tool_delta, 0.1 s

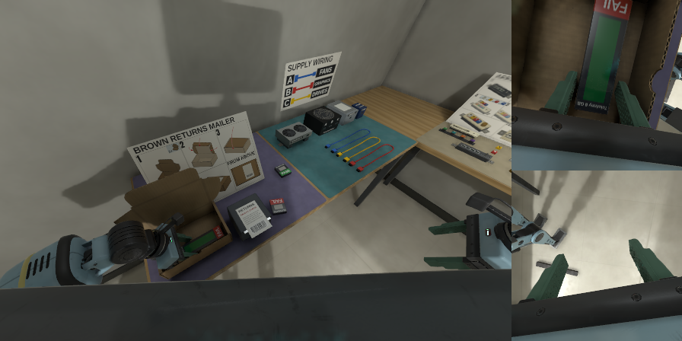R 437 431 143, -26 94 24, 63 -3 78, 83. L -215 586 187, 36 90 23, 54 0 -84, 52. Base. Head -2 48. Camera 607, 0 74 67, 100 0 0

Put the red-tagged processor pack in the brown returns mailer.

L503500494500500500507 E500500
